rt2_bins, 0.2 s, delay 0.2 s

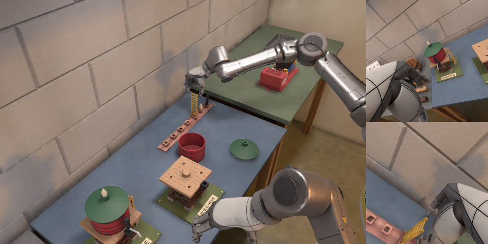R 795 -464 162, 0 0 -100, 93 -36 0, 25, tips 14 22 134, 16 80 135, 7 47 80, -10 44 71. L 556 301 330, 0 0 -100, -100 0 0, 104, tips 9 10 133, 25 -112 135, 6 -113 135, -11 -113 131. Base. Camera 558 683 969, 19 -74 -64, -97 -24 -1

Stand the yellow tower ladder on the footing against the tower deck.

0 128 128 126 128 128 128 211 128 132 128 128 125 128 128 128 128 128 128 128 128 128 128 128 128 128 0 128 128 128 128 128 128 128 128 128 128 128 128 128 128 128
